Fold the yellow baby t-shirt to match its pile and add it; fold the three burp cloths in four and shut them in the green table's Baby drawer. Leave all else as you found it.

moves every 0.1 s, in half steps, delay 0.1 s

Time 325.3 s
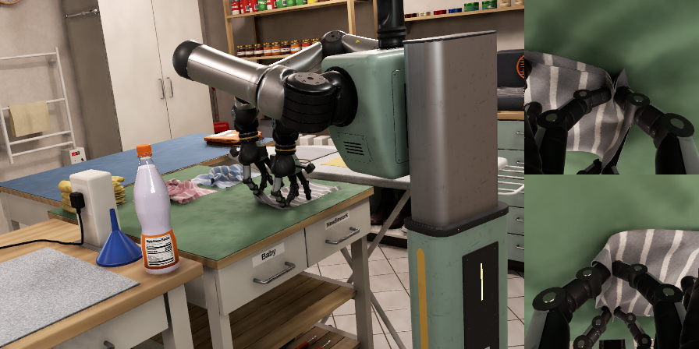C514 R485613658508599493566500575000t500491645i523586642m500506646r477578645e551515661 L503618640490599508434500425001t500511645i523421645m500493645r477422645e457511601

L506496502
L506488502
L506482502t500490496m500512495
L506480502502500501500t500493497m500507497
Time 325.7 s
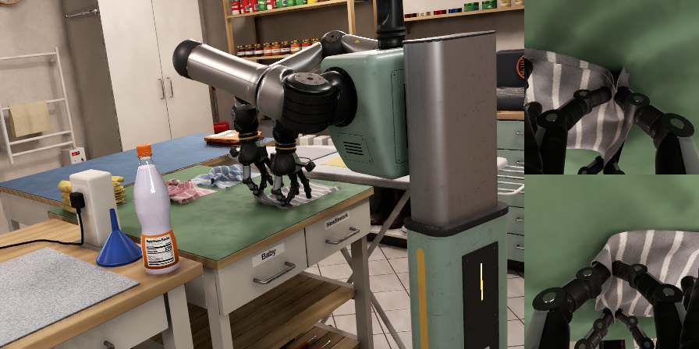C514 R485613659508599492566500575000t500491645i523586642m500506646r477578645e551514661 L504616641491599509434500425001t500511645i523422645m500493645r477422645e457509600

L506482502t500494498i500498499m500506498r500498499
L506486502i500496498r500496498
L504490501i500495498r500495498
Li500496498
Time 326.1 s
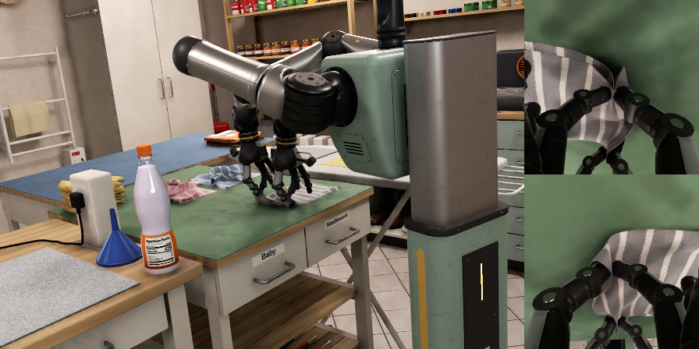C514 R485613659508599492566500575000t500491645i523586642m500506646r477578645e551514661 L505613641491599509434501425001t500511645i523419644m500492646r477419643e458508600

L502498501r500497499
Li500498499
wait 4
R504486501 L504490499
R507474506501502498500 L508480502502502501500
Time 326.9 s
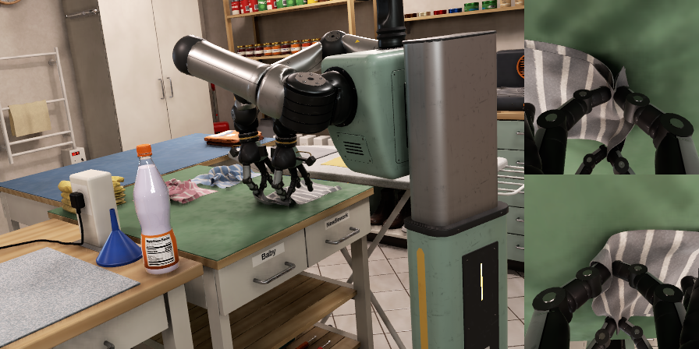C514 R485613659508599492566500575000t500491645i523586642m500506646r477578645e551514661 L504613642491599509434501425001t500511645i523415642m500492646r477416642e458507600

R510462509 L512470503
R513458512501502498500 L513466506502502501500
R516458515502502499500 L514466508504504501500
R518462516502502499500 L516470509
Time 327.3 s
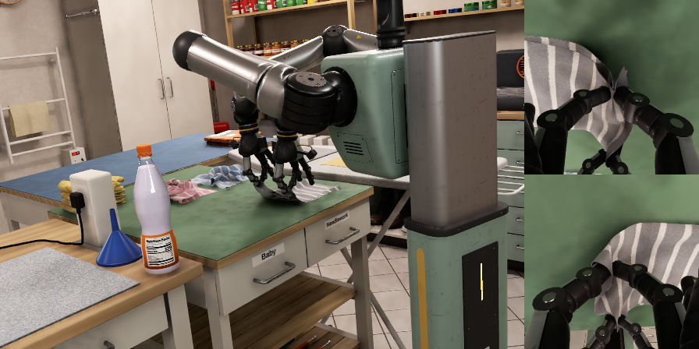C514 R487604661510599493568499574000t500491645i523586642m500506646r477578645e553509660 L506606643491599511432502426001t500511645i523415642m500492646r477416642e459503599

R520466518501502496500 L518476511502502501500
R521472521501504496500 L519480512502504501500
R523476521 L521482514502504501500e516486509
R527480522501502498500 L524484517502502501500e519486512
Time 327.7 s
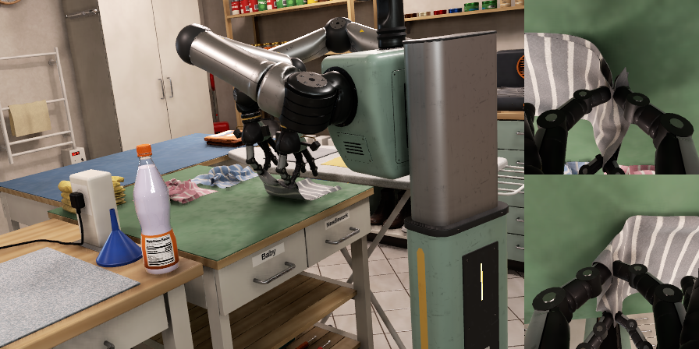C514 R490598665511599494569497573000t500491645i523586642m500506646r477578645e555505661 L509602645491599513431503428001t500511645i523415642m500492646r477416642e461501599

R531482528501502498500 L527486520502502501500
R533484528 L529488523502504499500
R535488531502504501500 L529490523502504499500
R535492529 L529494523502504501500
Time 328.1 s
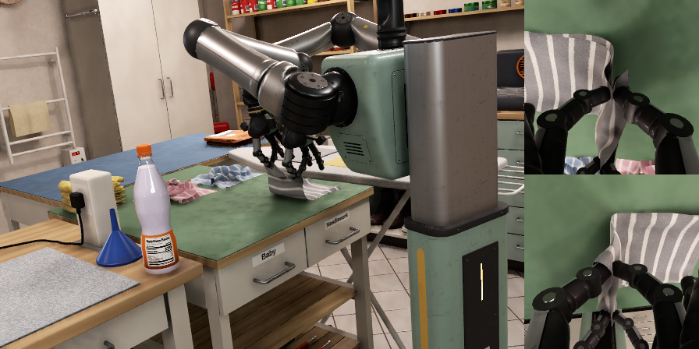C514 R496594672512599494570496571000t500491645i523586642m500506646r477578645e562501666 L515599650491599515429504430001t500511645i523415642m500492646r477416642e466499604

R535496529501502498500 L529496523502502501500
R533500528501502498500 L529500521502502499500
R531506528 L527504520502502499500
R531510528502502499500 L527508522
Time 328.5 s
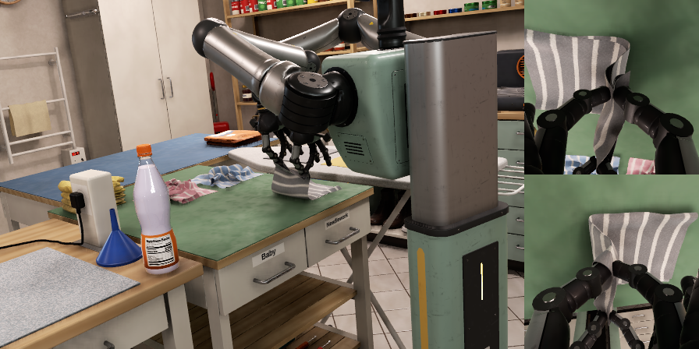C514 R503594679513599495571495570000t500491645i523586642m500506646r477578645e567500671 L521598656492598516427505432001t500511645i523415642m500492646r477416642e471499608

R533512528 L529510523502502501500
R533514528500504500500 L529510521502504501500e524508524
R532516526500504500500 L526512518501504498500e522506519
R531518523 L524514517501502498500
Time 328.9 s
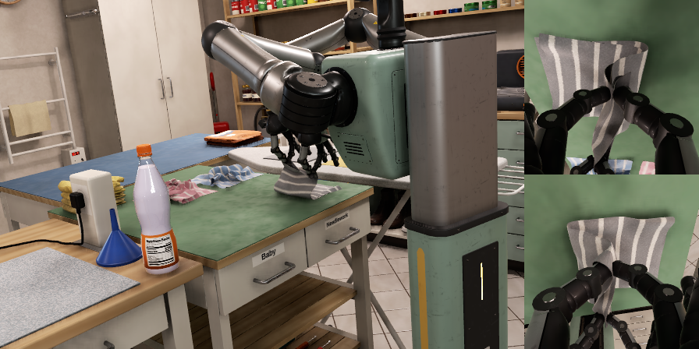C514 R509597684513599495572494569000t500491645i523586642m500506646r477578645e571500674 L526600660492598517426506433001t500511645i523415642m500492646r477416642e475501613

R525520520502500499500 L523514515502502499500
R524522519502502499500 L521516514
R522526517 L517520513502502499500
R522530517501502498500 L517522513
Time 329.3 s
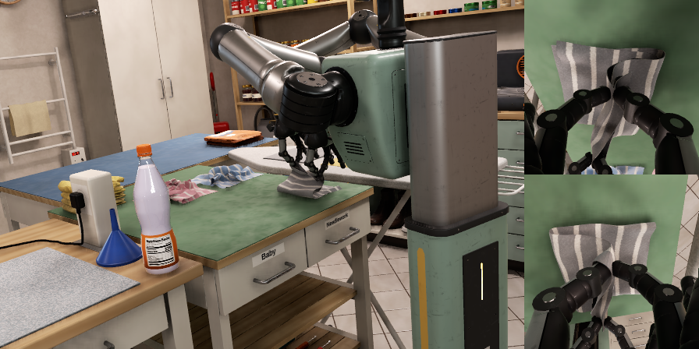C514 R515602690514599496573493568000t500491645i523586642m500506646r477578645e575502678 L531604664493598518425507434001t500511645i523415642m500492646r477416642e480503617

R519532514 L516524509501502498500
R516530511 L514522508
R513524506 L509518505
R509516505502502501500 L506512502502502501500
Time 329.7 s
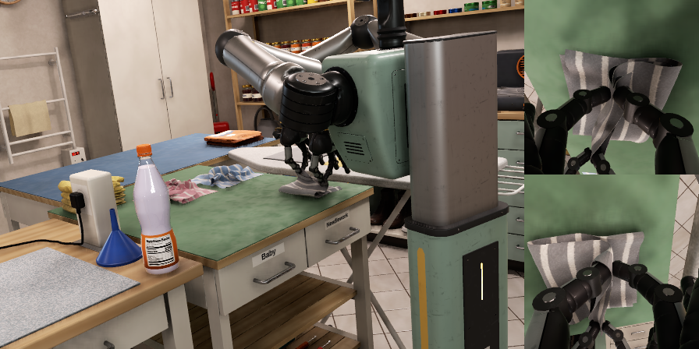C514 R519609693515599496574492567000t500491645i523586642m500506646r477578645e577507682 L534610668494598518424508435001t500511645i523415642m500492646r477416642e482508620

R504508501 L504506499
hold
L501498498
hold
